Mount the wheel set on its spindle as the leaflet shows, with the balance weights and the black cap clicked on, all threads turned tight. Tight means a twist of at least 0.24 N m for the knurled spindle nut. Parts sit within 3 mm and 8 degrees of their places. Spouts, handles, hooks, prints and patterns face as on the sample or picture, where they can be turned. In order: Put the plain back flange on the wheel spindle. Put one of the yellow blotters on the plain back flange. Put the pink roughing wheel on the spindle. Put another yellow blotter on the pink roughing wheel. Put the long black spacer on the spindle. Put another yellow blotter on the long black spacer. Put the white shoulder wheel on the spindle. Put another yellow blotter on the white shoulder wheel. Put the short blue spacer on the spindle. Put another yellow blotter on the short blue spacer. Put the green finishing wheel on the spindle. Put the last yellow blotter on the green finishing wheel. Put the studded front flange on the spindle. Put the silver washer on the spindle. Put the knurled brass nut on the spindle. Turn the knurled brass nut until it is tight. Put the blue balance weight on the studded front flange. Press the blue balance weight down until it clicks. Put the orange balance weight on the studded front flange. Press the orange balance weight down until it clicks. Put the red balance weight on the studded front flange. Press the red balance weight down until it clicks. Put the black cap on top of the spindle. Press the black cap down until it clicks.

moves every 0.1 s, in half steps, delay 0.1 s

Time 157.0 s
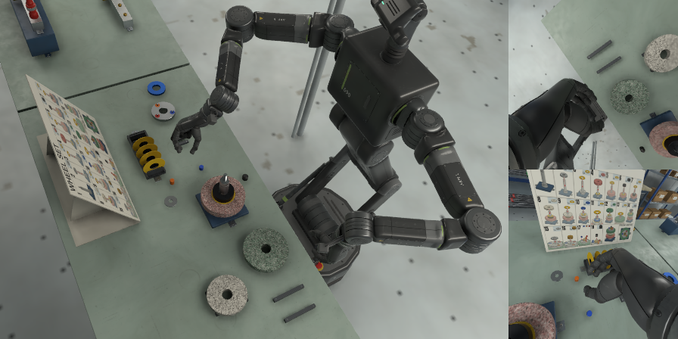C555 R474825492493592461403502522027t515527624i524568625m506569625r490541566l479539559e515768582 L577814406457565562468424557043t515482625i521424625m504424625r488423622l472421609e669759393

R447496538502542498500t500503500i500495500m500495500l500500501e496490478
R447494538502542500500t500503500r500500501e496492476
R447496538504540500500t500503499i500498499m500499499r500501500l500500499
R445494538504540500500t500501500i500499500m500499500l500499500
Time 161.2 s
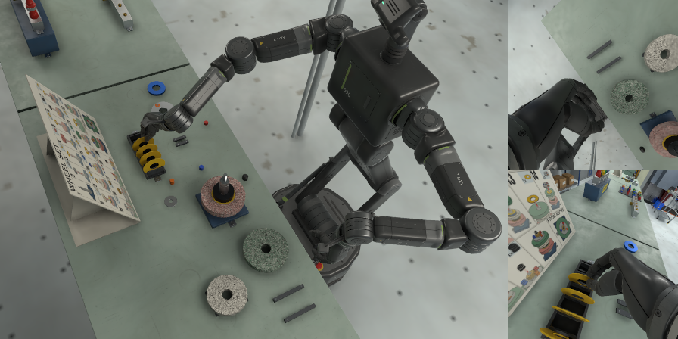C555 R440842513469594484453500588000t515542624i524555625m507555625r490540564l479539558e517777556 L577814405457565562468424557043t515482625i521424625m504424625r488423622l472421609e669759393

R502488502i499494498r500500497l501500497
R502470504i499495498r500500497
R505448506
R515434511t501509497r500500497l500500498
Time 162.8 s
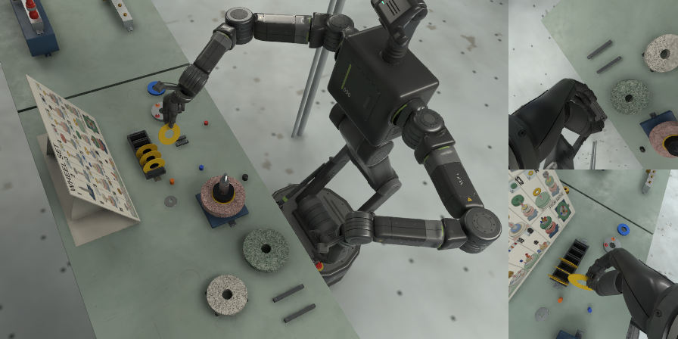C555 R465815507498588452452542577000t515541624i524554625m507554625r490542556l478541551e515766580 L577814406457565562468424557043t515482625i521424625m504424625r488423622l472421609e669759393

R542492471468494473500e504508520
R545492470470492473500e505518514
R545492470470492473500e507520517
R544494472470492475500e505522512
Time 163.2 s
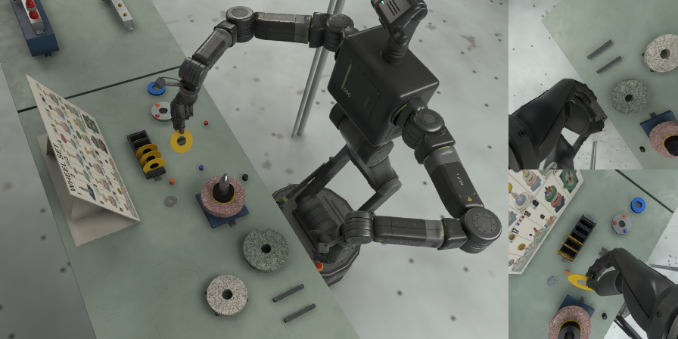C555 R474813499516574435458565564000t515541624i524554625m507554625r490542556l478541551e516769583 L577814406457565562468424557043t515482625i521424625m504424625r488423622l472421609e669759393

R543494469468494475500e505522512
R545494470468492473500
R545492470468492473500
R545492470470492473500
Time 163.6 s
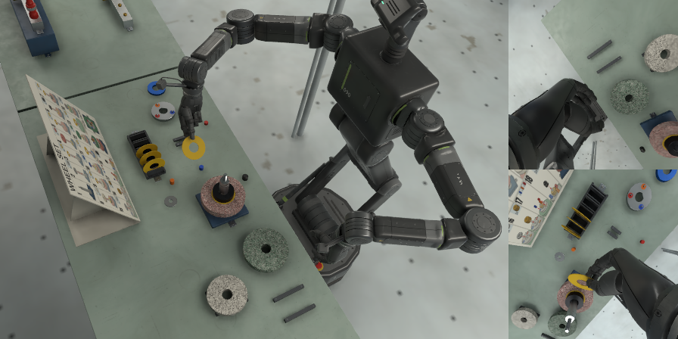C555 R483811492531555423469583546000t515541624i524554625m507554625r490542556l478541551e517774586 L577814406457565562468424557043t515482625i521424625m504424625r488423622l472421609e669759393

R547496468470492473500
R547496468470492473500m499495497r500501499l500501500
R547496464470494475500
R550496456470494477500
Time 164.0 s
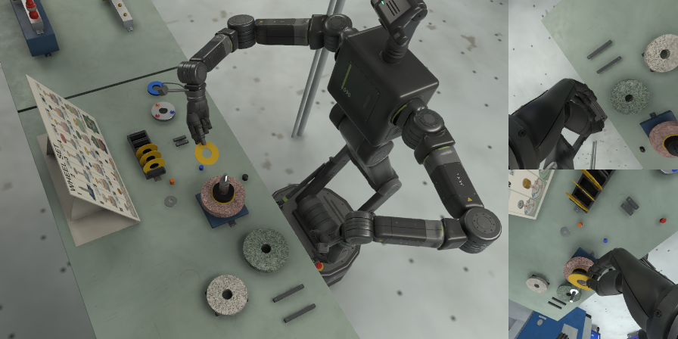C555 R492810485543532415483595527000t515541624i524554625m506554625r490543556l478542551e518780586 L577814406457565562468424557043t515482625i521424625m504424625r488423622l472421609e669759393

R550500448475494482500
R547504440485496489500
R539504443494498496500
R532506452498500498500
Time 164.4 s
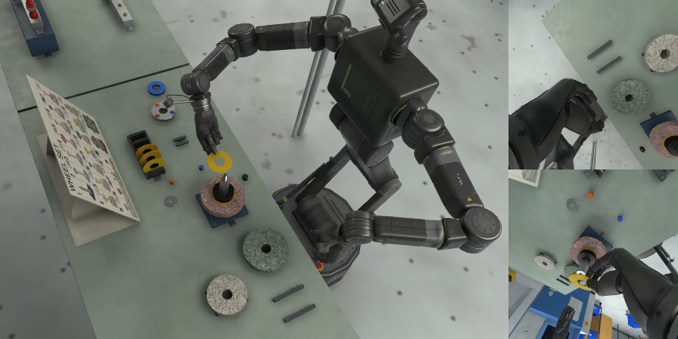C555 R502809474548515414493599513000t515541624i524554625m506554625r490543556l478542551e519786580 L577814406457565562468424557043t515482625i521424625m504424625r488423622l472421609e668759393

R518504471e498500480
R509502487
R502498500
hold
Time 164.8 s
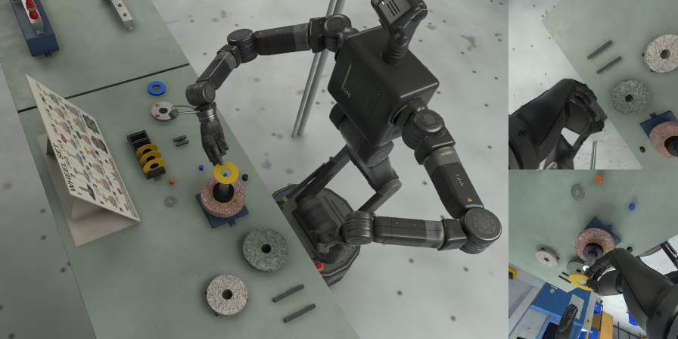C555 R505811468548514414494599513000t515541624i524554625m506554625r490543556l478542551e519786578 L577814405457565562468424557043t515482625i521424625m504424625r488423622l472421609e669759393

hold
R500500504504500502500
R500508504506502504500
R500524502
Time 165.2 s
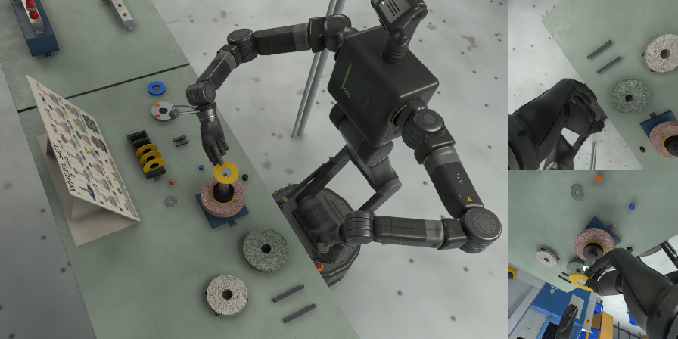C555 R505811469548516414493599514000t515541624i524554625m506554625r490543556l478542551e519786578 L577814406457565562468424557043t515482625i521424625m504424625r488423622l472421609e669759393

R500542502502500502500
R502548502506500502500
R502544502510500505500
R502534502513500509500
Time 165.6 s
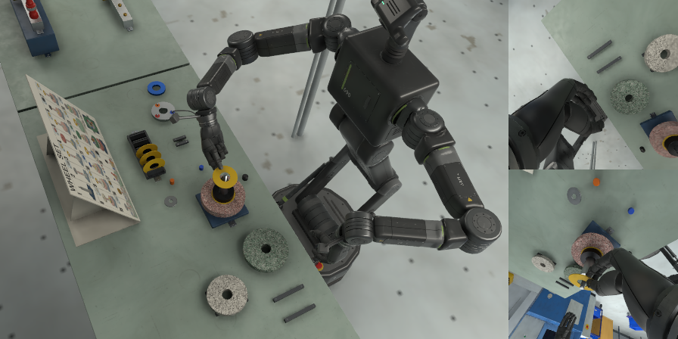C555 R505819469547520414491598518000t515541624i524554625m506554625r490543556l478542551e520788576 L577814405457565562468424557043t515482625i521424625m504424625r488423622l472421609e669759393

R502526502515500509500
R502520500517500509500
R502520500519500510500
R502516500519500512500
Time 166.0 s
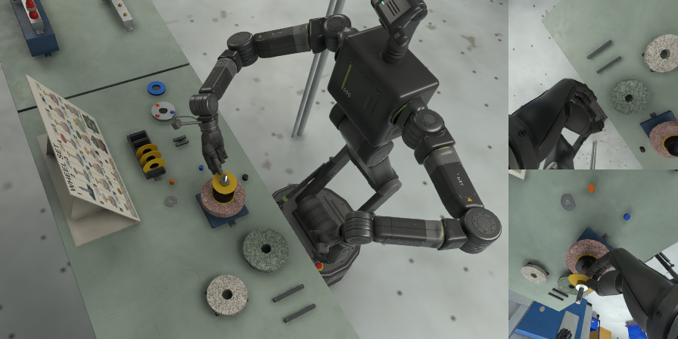C555 R505825469546532417485595528000t515541624i524554625m506554625r490543556l478542551e519787573 L577814405457565562468424557043t515482625i521424625m504424625r488423622l472421609e669759393

R502510500519500512500
R502508502519500512500
R502504502519500510500
R502506502519500510500
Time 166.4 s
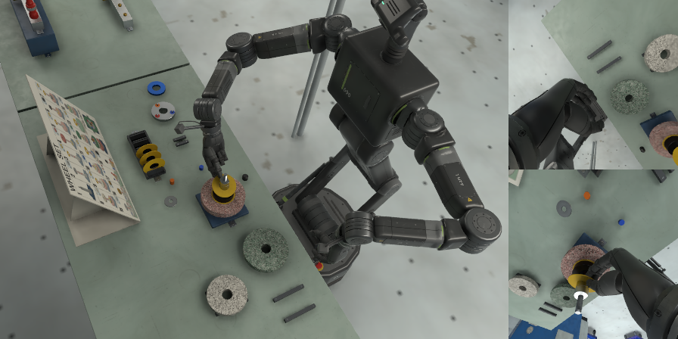C555 R505828468543546422478589540000t515541624i524554625m506554625r490543556l478542551e518784569 L577814405457565562468424557043t515482625i521424625m504424625r488423622l472421609e669759393

R502506500519500512500
R502506500519500512500
R502506500519500512500e496480472
R502506500519500510500
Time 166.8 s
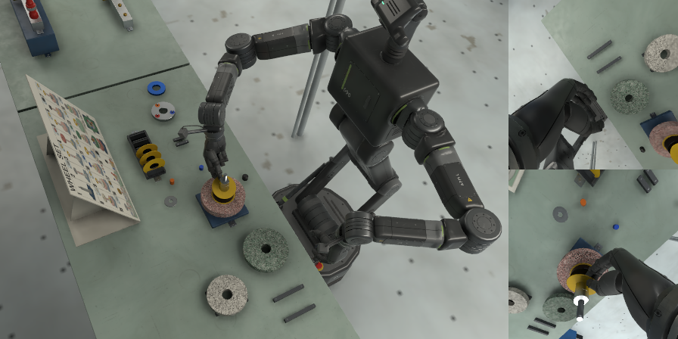C555 R505830468539558429472581551000t515541624i524554625m506554625r490543556l478542551e517781564 L577814405457565562468424557043t515482625i521424625m504424625r488423622l472421609e669759393

R502506502519500510500
R500506502519500510500
R502506502519500512500
R500504502517500509500
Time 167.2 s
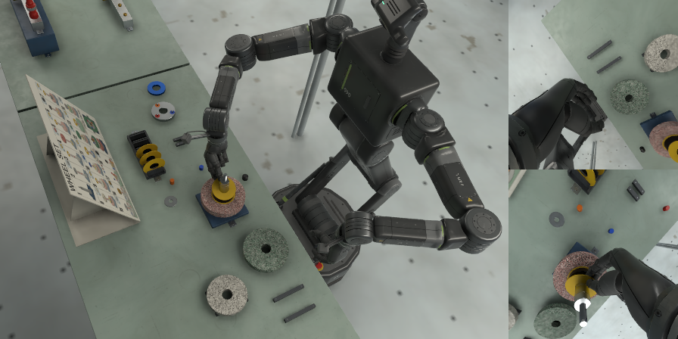C555 R505832468535570437466572561000t515541624i524554626m506555625r490543556l478542551e517778558 L577814405457565562468424557043t515482625i521424625m504424625r488423622l472421609e669759393

R500502504513500507500
R500502504508500505500t502508498i499494498m499495498
hold
hold
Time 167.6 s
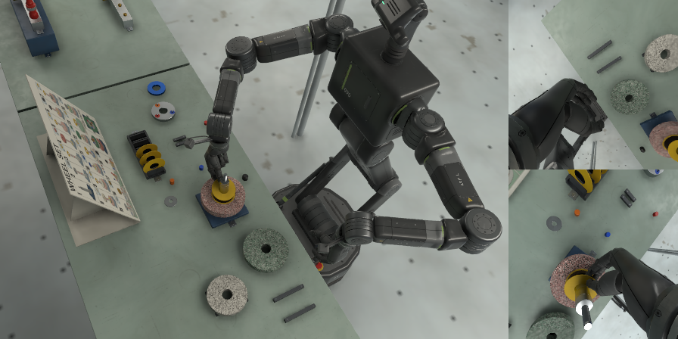C555 R505834468532576443463565566000t515541625i524555626m506556626r490543556l478542551e517777556 L577814405457565562468424557043t515482625i521424625m504424625r488423622l472421609e668759393

hold
R500496506t501504499i499497499m500497499
R497496510t500500499i499500500m501500500
R495494514t500499500i500501500m500501500
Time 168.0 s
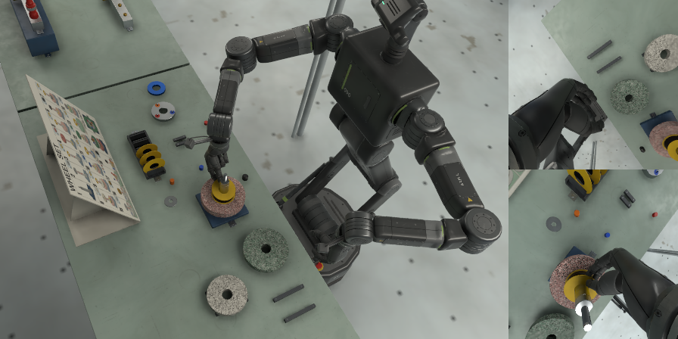C555 R505833469531576443463565566002t515539625i524556626m506556626r490543556l478542551e517777556 L577814405457565562468424557043t515482625i521424625m504424625r488423622l472421609e668759393

R495494516t500499500i500502500m500502500
R492492519t500498500i500503500m499503500
R488490527t500494500i500505500m500505500r500499502l500500502
R481476537m500503499r500498506l501498505
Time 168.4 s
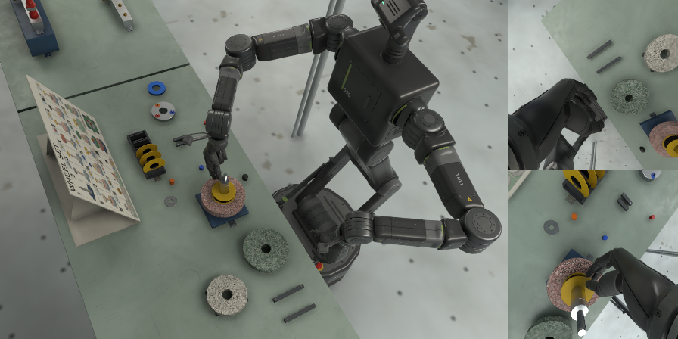C555 R503832472531576443463565567007t515537625i524559626m506559626r490543556l478542552e517777559 L577814405457565562468424557043t515482625i521424625m504424625r488423622l472421609e669759393

R478462546i500502499r500499504l501497504e491476539
R477452562498500500500r500498506l501498504
R481452579498502500500r500499505l500500503
R492462598494502500500m501500500r500499505l500500503
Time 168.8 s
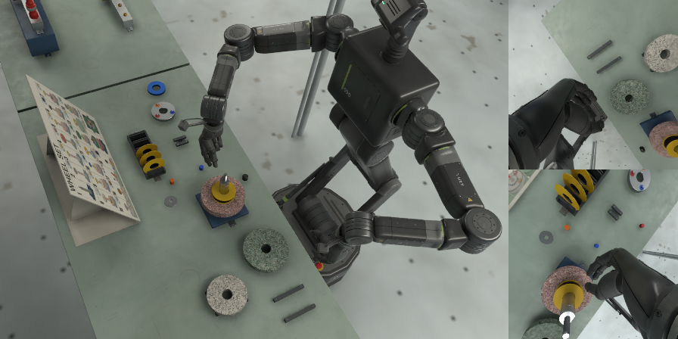C555 R499825483531576442463565566012t515534625i524561625m506561625r490540563l479539557e515772570 L577814405457565562468424557043t515482625i521424625m504424625r488423622l472421609e669759393

R501472610492502497500i500499500r500500502
R504482619492502497500
R504480617492502497500l500500501
R506482619492502497500e536484621
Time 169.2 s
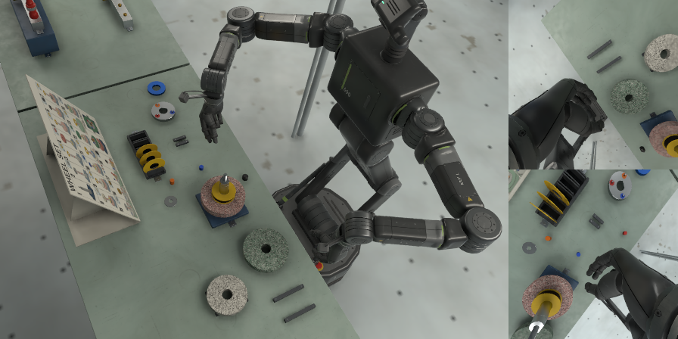C555 R499820505531572438465569563012t515534625i524560625m507561625r490540566l478539559e518771593 L577814406457565562468424557043t515482625i521424625m504424625r488423622l472421609e669759393

R506482619492502499500r500500501e544478618
R506482619492502499500
R506482617492502497500
R505484609492502497500
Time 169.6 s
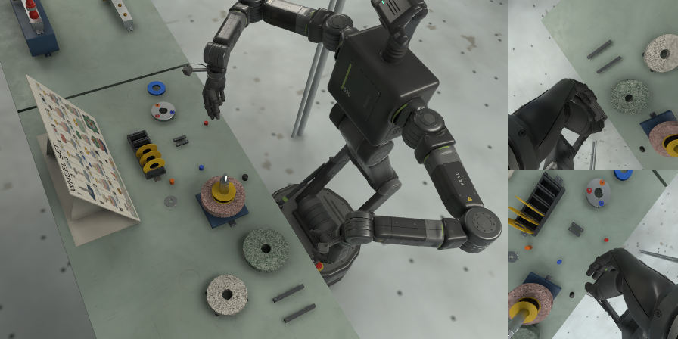C555 R500817528530568433467573560012t515534625i524560625m507561625r490540566l478539560e528767616 L577814406457565562468424557043t515482625i521424625m504424625r488423622l472421609e668759393

R504486597494502500500
R504488573496502500500
R502492550
R502494526498500498500
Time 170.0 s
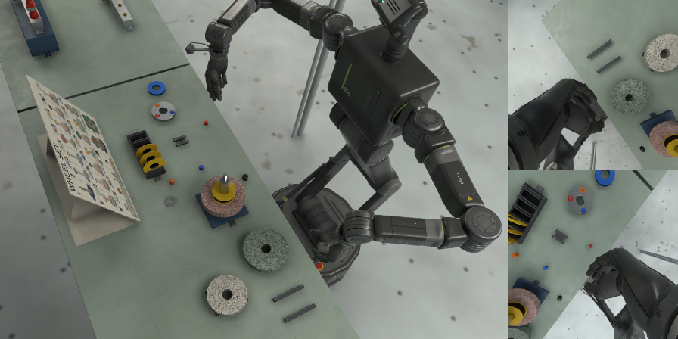C555 R500814544529566431468575558012t515534625i524560625m507561625r490540566l478539560e538764628 L577814406457565562468424557043t515482625i521424625m504424625r488423622l472421609e669759393

hold
hold
hold
hold
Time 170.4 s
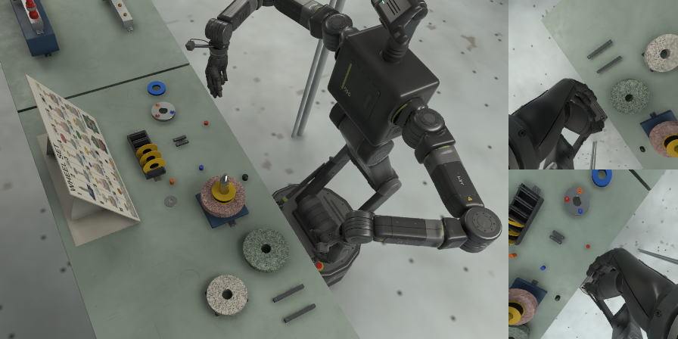C555 R500814545530565430469576557012t515534625i524560625m507561625r490540566l478539560e539763629 L577814406457565562468424557043t515482625i521424625m504424625r488423622l472421609e668759393

R500500500
R500500498
hold
hold
hold
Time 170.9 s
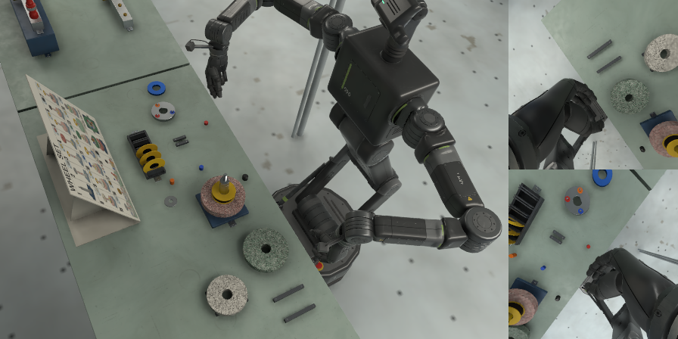C555 R500814544530565430469576557012t515534625i524560625m507561625r490540566l478539560e538763629 L577814406457565562468424557043t515482625i521424625m504424625r488423622l472421609e668759393

Lt500502500i500497500m500499500
Lt500514501i500483499m500490500r500496500
Lt500533496i500468494m500476497r500481499l499490499
Lt500544487i500460487m500460490r500466494l499479495
Lt499538482i500467485m500458484r500459487l498467486
Lt499522486i500478487r500470488l498469481
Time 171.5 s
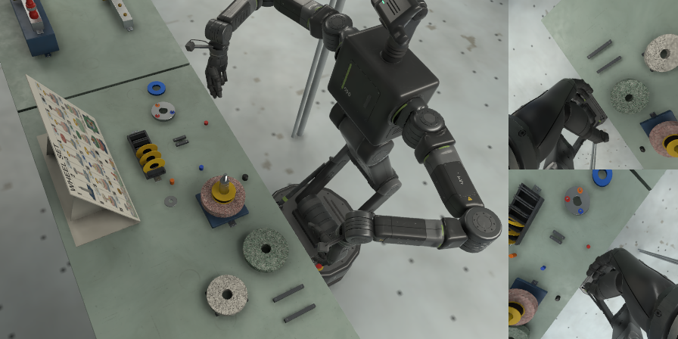C555 R500814544530565430469576557012t515534625i524560625m507561625r490540566l478539560e538763629 L577814406457565562468424557096t515521618i521386617m504390620r487396619l471405606e668759393

Lt501509492m501486492l500480485
Lt501503496r500491493l500491491
Ll500495494
L492502497496500500500t500496504i500504504m500505504r500502502l500499499
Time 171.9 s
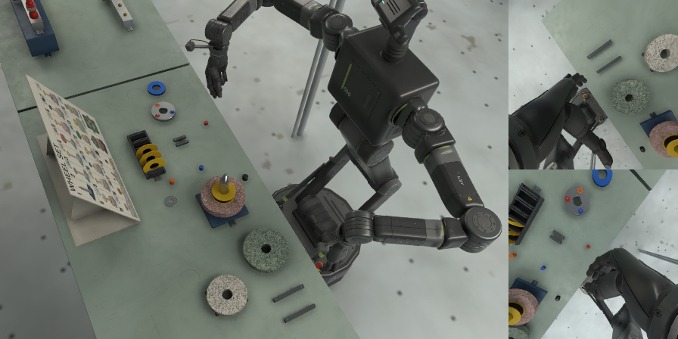C555 R500814544530565430469576557012t515534625i524560625m507561625r490540566l478539560e538763629 L577814406457565562468424557096t515536606i521371607m504370609r487372606l471380589e668759393

L475508490490502501500r500504504
L453516482480504500500i500504504
L434524474474504500500t500498501i500501501
R498500500 L420530469468504497500t500492504i500504502m500503501
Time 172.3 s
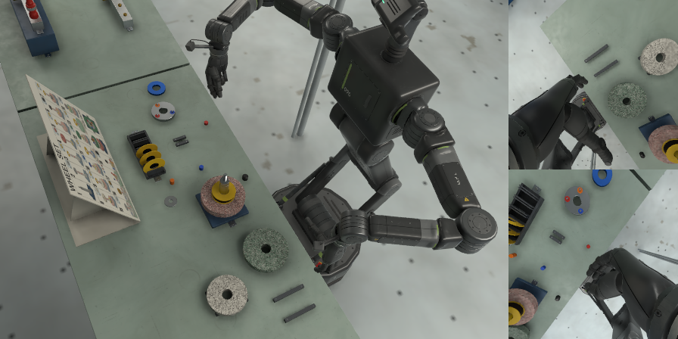C555 R500814544530565430469576557012t515534625i524560625m507561625r490540566l478539560e538763629 L571817403458571557470430564096t515532611i521375611m504375613r487374609l471379588e660760391

L414534467464504497500t500499500i500502501m500501500
L410534467462504499500t500496502i500504502m500502501
L411536465460504501500t500493504i500505503m500503501
L409536464460504501500t500491505i500506503e401508512
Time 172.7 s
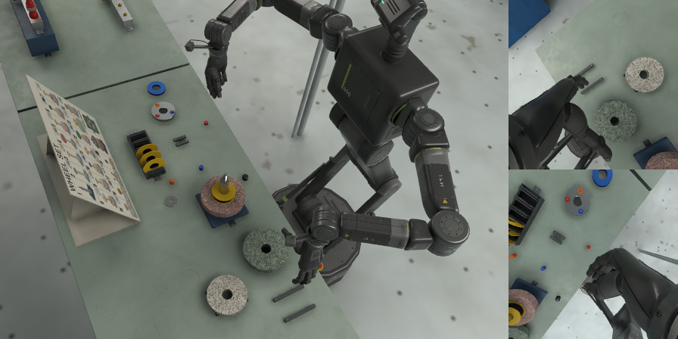C555 R500814544530565430469576557012t515534625i524560625m507561625r490540566l478539560e538763629 L554824396461583540471447580096t515528613i521379613m504377613r487375609l471379588e642762391

L411536465460502499500t500505498i500496498m500498499
L409534464460502499500
L411538465462504499500
L411538465462504499500
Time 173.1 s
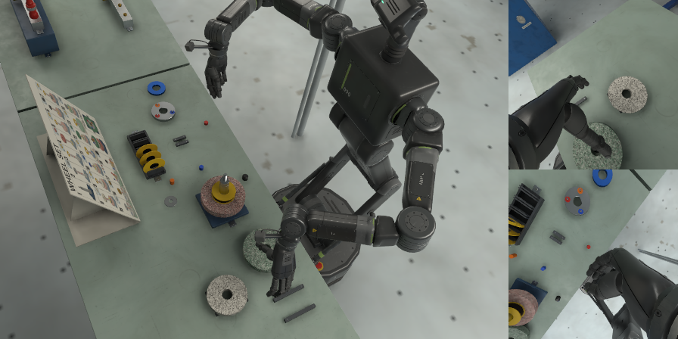C555 R500814544530565430469576557012t515534625i524560625m507561625r490540566l478539560e538764629 L536832388462591518473470592096t515529613i521376612m504376613r487375609l471379588e622765396

L413538465462504499500e402522548
L420540469464504499500
L436546473470504502500
L459552483480502500500
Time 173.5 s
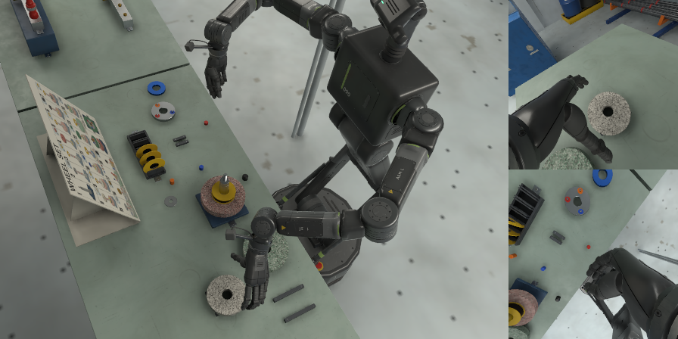C555 R500814544530565430469576557012t515534625i524560625m507561625r490540566l478539560e538764629 L519840381464593498476493597096t515531612i521376612m504376613r487375609l471379588e604771405

L483548489490500501500
L498532496
hold
hold
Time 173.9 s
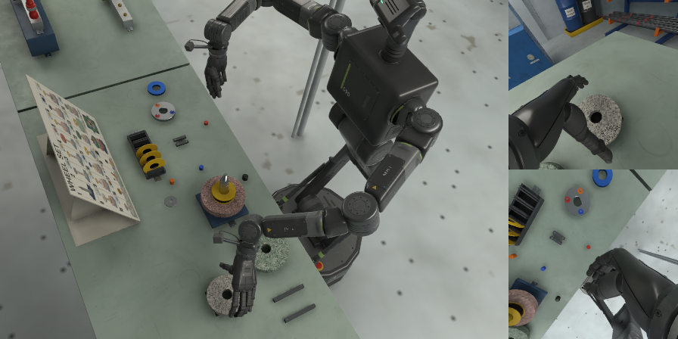C555 R500814544530565430469576557012t515534625i524560625m507561625r490540566l478539560e538763629 L515848379464593492477499597096t515531612i521376612m504376613r487375609l471379588e601775409

L502498498
hold
hold
hold
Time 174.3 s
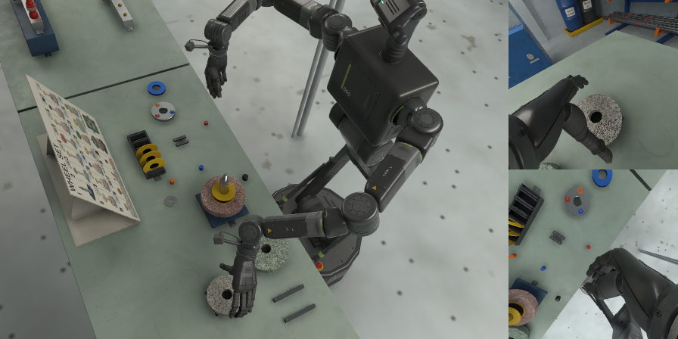C555 R500814545530565430469576557012t515534625i524560625m507561625r490540566l478539560e538763629 L515848379463593492476499597096t515531612i521376612m504376613r487375609l471379588e600776409

hold
L504498498
L504498496
hold
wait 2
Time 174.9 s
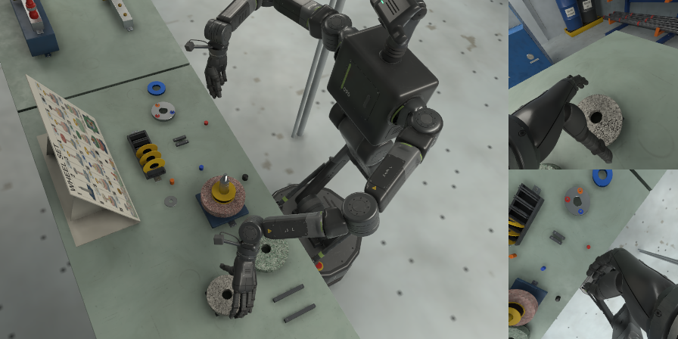C555 R500814544530565430469576557012t515534625i524560625m507561625r490540566l478539560e538764629 L515848378463593492476499597096t515531612i521376612m504376613r487375609l471379588e601776409

L502512500498500500500
L502524500
L502532502
L502528500
L502526502
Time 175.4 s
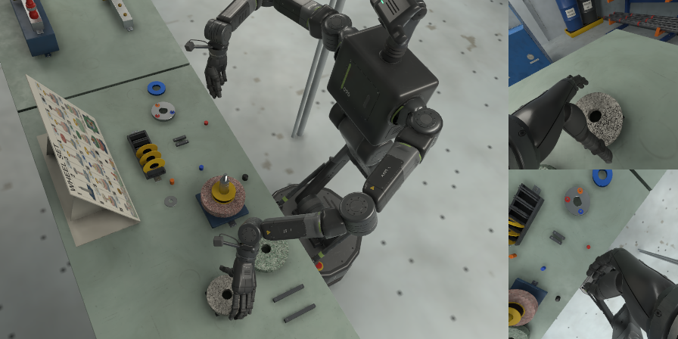C555 R500814545530565430469576557012t515534625i524560625m507561625r490540566l478539560e538764629 L515853378464593491476500597096t515531612i521376612m504376613r487375609l471379588e599779411

L504522500
L504514500
hold
hold
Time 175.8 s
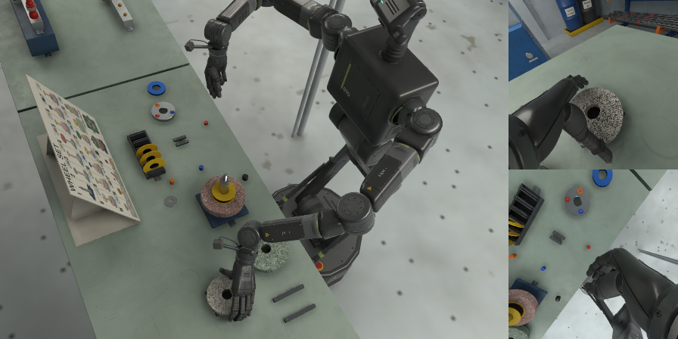C555 R500814544530565430469576557012t515534625i524560625m507561625r490540566l478539560e538763629 L515857379464593491476500597096t515531612i521376612m504376613r487375609l471379588e599781412

hold
Lt500495503i500505504m500504504r500505504l501505505
hold
Li500505504m500504504r500505504l501505504
L502498498i500506504m500505504r500505504l500504504
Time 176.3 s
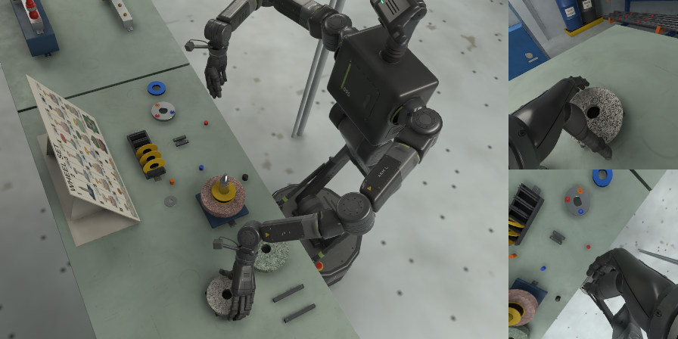C555 R500814545530565430469576557012t515534625i524560625m507561625r490540566l478539560e538763629 L515857379464593491476500597096t515527615i521381616m504379617r488379613l472384593e599781412

Lt500499501i500506504m500506504r500505504l500504503
Lt500498501i500506504m500506504r500506504l500503503
Lt500497502i500505503m500506503r500506504l500505504
Lt500496502i500501500m500506503r500506503l500505504
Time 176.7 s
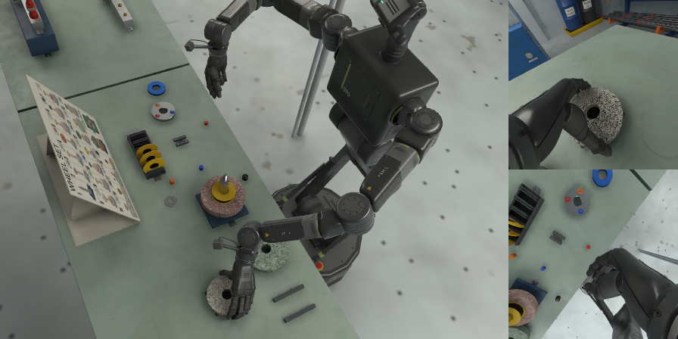C555 R500814544530565430469576557012t515534625i524560625m507561625r490540566l478539560e538763629 L515857378464593491476500597096t515524616i521386620m504386622r488386618l472388597e599781412

Lt500496503m500505503r500506503
Lt500496501i500505502m500501500r500505502l500505503
Lt500487504i500511504m500504500r500502501
Lt500478506i500516505m500507500r500504501
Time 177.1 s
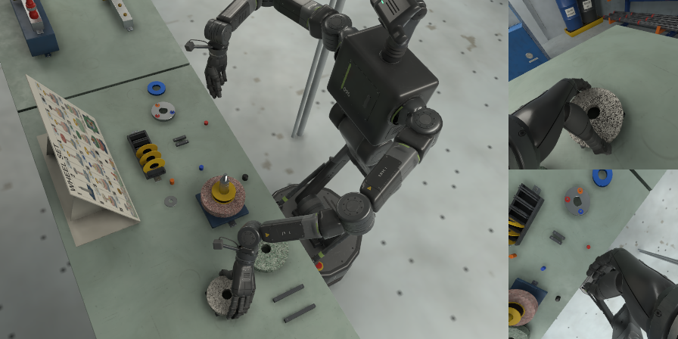C555 R500814545530565430469576557012t515534625i524560625m507561625r490540566l478539560e538764629 L515857378464593491476501597096t515521618i521387620m504387622r487390620l472395602e599781412

Lt500478506i499516505m500508501r500505501
Lm500509501
Li499517505
Lt497480505r501505501
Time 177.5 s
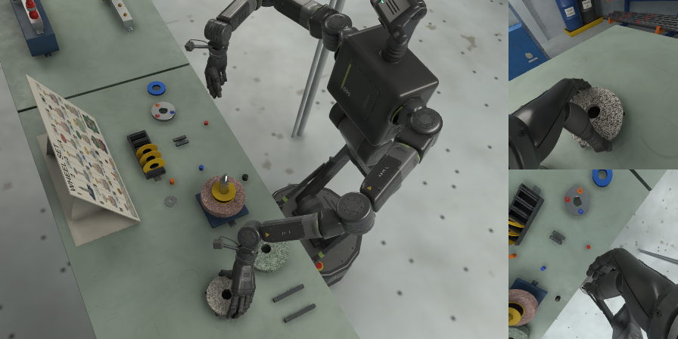C555 R500814545530565430469576557012t515534625i524560625m507561625r490540566l478539560e538764629 L515857379464593491477500597096t517519619i521387620m504387622r487390620l472396602e599781412

hold
L502496500
L502476500t495481505m501509502r501504501e497480494
L502452502
L501426512498502500500
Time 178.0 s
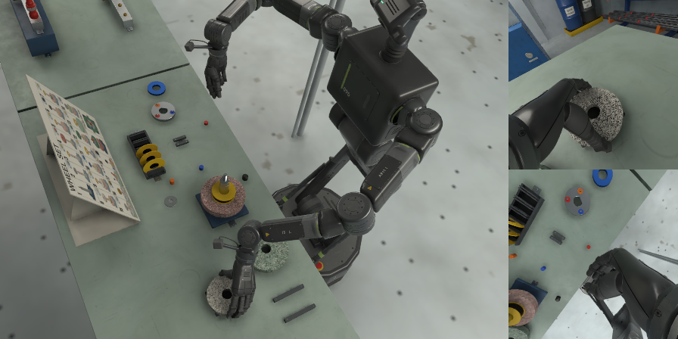C555 R500814544530565430469576557012t515534625i524560625m507561625r490540566l478539560e538763629 L515854379464593491477500597096t514520619i522388620m504388622r487390620l472396602e599778411

L501414532500508500500
L497414562500516500500t500481504r502504501
L497420584500522500500e514458481
L494428600500526500500e505456488
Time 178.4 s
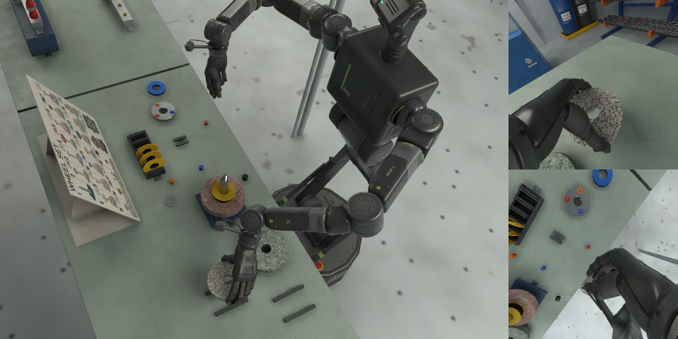C555 R500814544530565430469576557012t515534625i524560625m507561625r490540566l478539560e539763629 L514838389463593494485501599096t514520619i522388620m504387622r488390619l472396602e603769406

L494428602500526500500e500458494
L494430602502526500500e494466500
L494428602502526500500t499483504i498517505r501505502e494464502
L494430602502526500500e490464505
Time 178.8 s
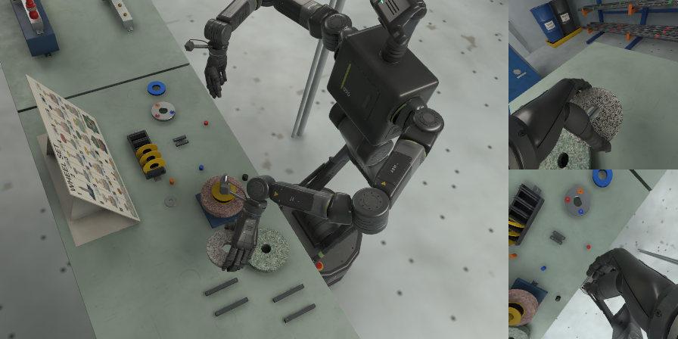C555 R500815544530565430469576557012t515534625i524560625m507561625r490540566l478539560e538764629 L512825410462593501503501600096t515519619i522387620m504387622r488389620l472396602e602762405

L496428600500526500500e483462511
L496428600500526500500r501507502e481466514
L494432600500526500500e476470518
L494448598502522500500e472472524
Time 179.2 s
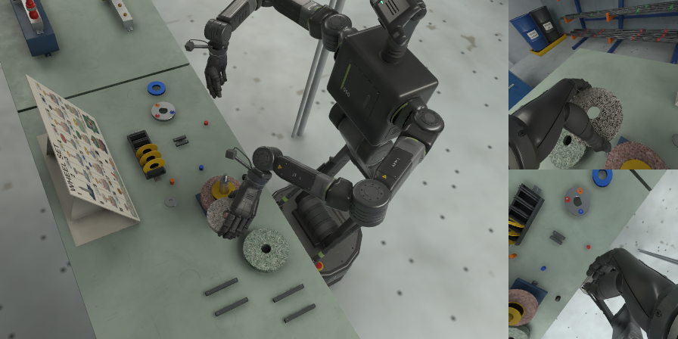C555 R500814545530565430469576557012t515534625i524560625m507561625r490540566l478539560e538763629 L511812430463593507520501598096t515520619i522387620m504387622r487390620l472396602e599755408

L494464594500516500500
L497486586500508500500
L496490578t499484504i498518506m501510502
L498502570
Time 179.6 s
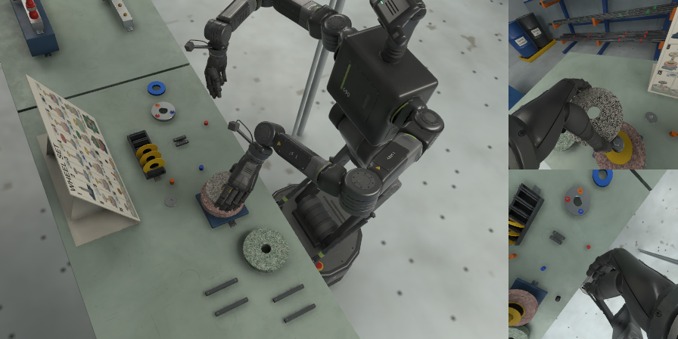C555 R500814545530565430469576557012t515534625i524560625m507561625r490540566l478539560e538764629 L509808448464593509527501596096t515520619i521387620m504387622r487390620l472396602e592753414

L499506566e465506537
L499504558e467502537
L500502546e473502532
L502500526e487500517
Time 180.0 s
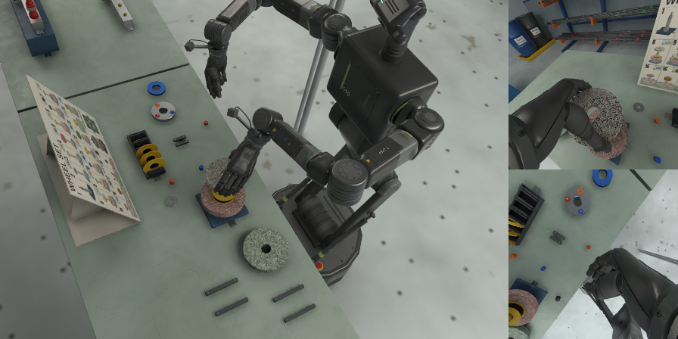C555 R500814545530565430469576557012t515534625i524560625m507561625r490540566l478539560e538763629 L508809459464593509527501596096t515520619i521388621m504388622r487390620l472396602e585754421

Lt498485503m501509501r502506502
hold
hold
hold
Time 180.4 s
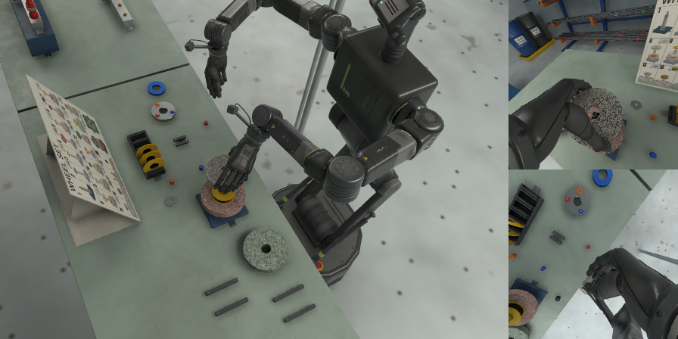C555 R500814544530565430469576557012t515534625i524560625m507561625r490540566l478539560e538764629 L508810461464593510527501596096t515520619i521388621m504388622r487390620l472396602e585754422

L502496498502502502500r502508502
L504500498503502506500
L504510496503502506500
L506524497504500504500
